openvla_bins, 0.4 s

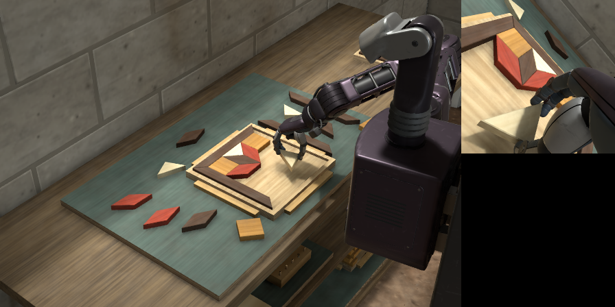R 147 -2 1706, 1 80 60, -86 -30 42, 40, tips 13 13 105, 20 68 106, 5 62 105, -8 34 50, -18 34 45. Base. Camera 1924, -1 -80 -60

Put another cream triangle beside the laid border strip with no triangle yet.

76 152 110 128 65 81 79 128 128 128 128 128 128 128 128 128 128 128 128 128 128 128 128 128 128
